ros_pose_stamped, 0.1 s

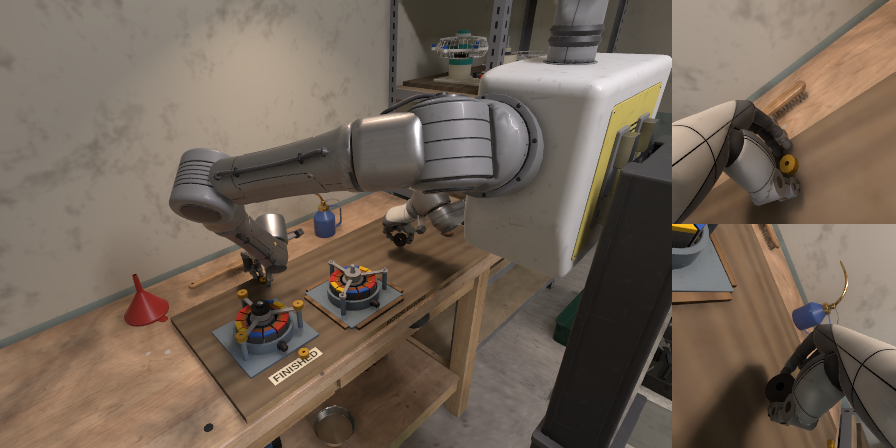R 509 -198 70, 13 -37 -92, 94 33 0, 23, tips 14 22 134, 16 75 135, 7 49 68, -11 46 60. L 690 195 34, 0 -1 -100, -100 0 0, 39, tips 14 -23 134, 25 -78 135, 7 -78 135, -11 -43 72. Base. Camera -173 654 709, 67 -58 -47, -67 -74 -4
right_pose: {position: {x: 0.5095, y: -0.1982, z: 0.0705}, orientation: {x: 0.568, y: 0.798, z: -0.116, w: 0.164}}
right_gripper: {position: 0.0232}
right_thumb: {thumb_x: 0.0139, thumb_y: 0.0221, thumb_z: 0.1338}
right_index: {index_x: 0.0160, index_y: 0.0745, index_z: 0.1351}
right_middle: {middle_x: 0.0069, middle_y: 0.0486, middle_z: 0.0676}
right_ring: {ring_x: -0.0107, ring_y: 0.0462, ring_z: 0.0603}
left_pose: {position: {x: 0.6903, y: 0.1951, z: 0.0341}, orientation: {x: 0.709, y: -0.705, z: 0.002, w: 0.002}}
left_gripper: {position: 0.0387}
left_thumb: {thumb_x: 0.0141, thumb_y: -0.0231, thumb_z: 0.1340}
left_index: {index_x: 0.0254, index_y: -0.0776, index_z: 0.1355}
left_middle: {middle_x: 0.0070, middle_y: -0.0784, middle_z: 0.1353}
left_ring: {ring_x: -0.0108, ring_y: -0.0433, ring_z: 0.0716}
base: {forward: 0.0000, left: 0.0000, turn_left: 0.000}

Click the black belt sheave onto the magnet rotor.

right_pose: {position: {x: 0.5157, y: -0.2083, z: 0.0688}, orientation: {x: 0.531, y: 0.804, z: -0.147, w: 0.225}}
right_gripper: {position: 0.0080}
right_thumb: {thumb_x: 0.0129, thumb_y: 0.0420, thumb_z: 0.1289}
right_index: {index_x: 0.0183, index_y: 0.0567, index_z: 0.1302}
right_middle: {middle_x: 0.0069, middle_y: 0.0486, middle_z: 0.0675}
right_ring: {ring_x: -0.0106, ring_y: 0.0459, ring_z: 0.0604}
left_pose: {position: {x: 0.6904, y: 0.1953, z: 0.0340}, orientation: {x: 0.709, y: -0.705, z: 0.003, w: 0.003}}
left_gripper: {position: 0.0388}
left_thumb: {thumb_x: 0.0138, thumb_y: -0.0233, thumb_z: 0.1340}
left_index: {index_x: 0.0255, index_y: -0.0775, index_z: 0.1353}
left_middle: {middle_x: 0.0071, middle_y: -0.0778, middle_z: 0.1350}
left_ring: {ring_x: -0.0108, ring_y: -0.0426, ring_z: 0.0713}
base: {forward: 0.0001, left: -0.0001, turn_left: 0.000}
